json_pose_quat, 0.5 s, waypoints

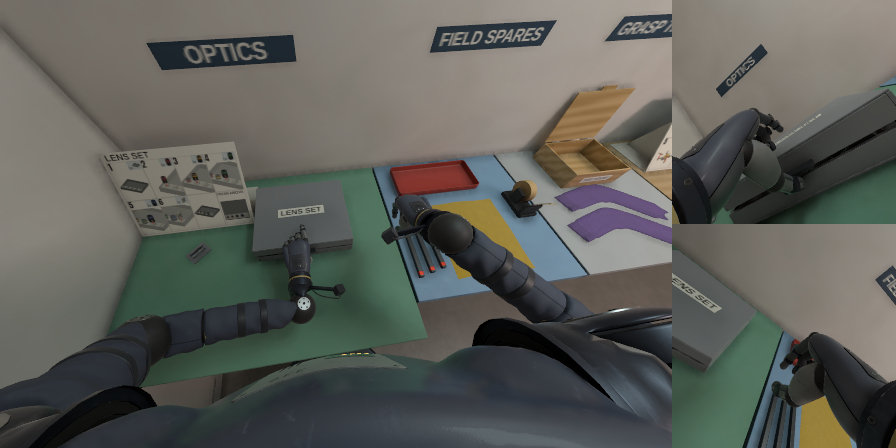R 434 -231 992, 21 0 -98, 98 0 21, 11, tips 15 28 124, 15 66 125, 7 43 74, -10 40 66, -21 39 60. L 476 36 878, 76 -1 -65, -65 0 -76, 55, tips 15 1 124, 15 -94 125, 6 -43 75, -10 -40 66, -22 -39 59. Base. Head -9 57. Camera 119 -11 1508, 54 -9 -84, -16 -99 0
{"right": {"position": [0.434, -0.231, 0.992], "rotation": [0.075, 0.705, 0.702, 0.074], "gripper": 0.011, "thumb": [0.015, 0.028, 0.124], "index": [0.015, 0.066, 0.125], "middle": [0.007, 0.043, 0.074], "ring": [-0.010, 0.040, 0.066], "little": [-0.021, 0.039, 0.060]}, "left": {"position": [0.476, 0.036, 0.878], "rotation": [0.293, -0.639, 0.645, -0.299], "gripper": 0.055, "thumb": [0.015, 0.001, 0.124], "index": [0.015, -0.094, 0.125], "middle": [0.006, -0.043, 0.075], "ring": [-0.010, -0.040, 0.066], "little": [-0.022, -0.039, 0.059]}, "base": [0.000, 0.000, 0.000], "head": [-0.157, 0.993]}

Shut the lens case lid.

{"right": {"position": [0.434, -0.232, 0.992], "gripper": 0.012, "index": [0.015, 0.066, 0.126], "middle": [0.007, 0.043, 0.075], "ring": [-0.010, 0.040, 0.065], "little": [-0.021, 0.040, 0.059]}, "left": {"position": [0.451, 0.039, 0.875], "rotation": [0.283, -0.644, 0.650, -0.288], "gripper": 0.053, "thumb": [0.015, -0.001, 0.125], "index": [0.015, -0.095, 0.125], "middle": [0.006, -0.044, 0.075], "little": [-0.021, -0.040, 0.058]}}
